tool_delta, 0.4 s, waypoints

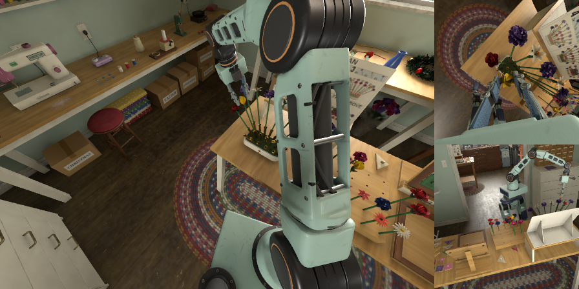R 107 466 570, 37 93 7, 85 -36 38, 35. Base. Camera 787, 0 82 57, 100 0 0

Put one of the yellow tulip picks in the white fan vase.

R498498518500500500494 B500500500
